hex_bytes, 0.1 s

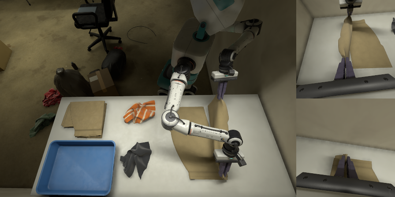R 353 943 38, -1 85 -53, -100 -1 1, 9. L 397 840 456, 4 87 -49, -100 -1 -9, 5. Base. Camera 1869, -5 88 48, 100 5 0

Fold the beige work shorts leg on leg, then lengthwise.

8037F9801800800800F1D8047F4804800800800F288008007F6
